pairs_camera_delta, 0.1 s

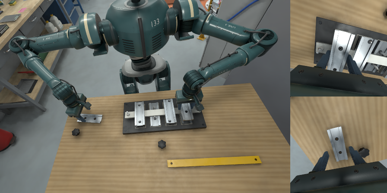R -323 95 745, 9 56 83, -11 83 -55, 64. L 206 52 698, 10 56 82, -99 9 5, 51. Base. Camera 1601, -9 -56 -82

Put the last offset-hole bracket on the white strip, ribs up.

R: position x=+0 y=+5 z=+7 rotation rx=-0.1 ry=-0.1 rz=+0.0 | L: position x=+0 y=+0 z=+0 rotation rx=+0.0 ry=+0.0 rz=-0.1 grip=-11 | base forward=+0 left=+0 turn_left=+0.0
